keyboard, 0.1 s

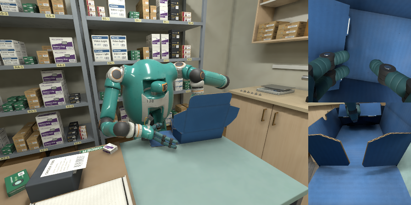R 64 365 642, 93 26 25, 26 -1 -97, 126, tips 0 -101 126, 12 102 129, -12 102 129. L 221 330 696, 7 99 -12, -95 3 -31, 27, tips 0 22 146, 12 -21 147, -12 -21 147. Base. Camera 392, -1 30 95, 100 3 0

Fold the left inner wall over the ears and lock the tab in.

R> d2 w3 e1
